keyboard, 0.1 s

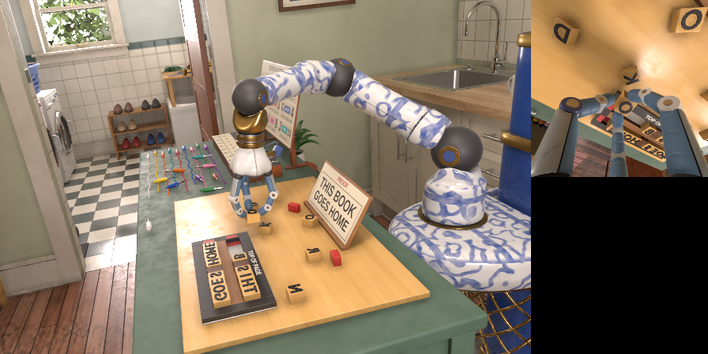R -76 401 881, -11 99 0, 32 4 -95, 25, tips 0 -16 144, 21 10 146, -21 9 146. Base. Camera 480, -4 35 94, 99 11 0

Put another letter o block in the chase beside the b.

> a8 f2 s23 e1 x15
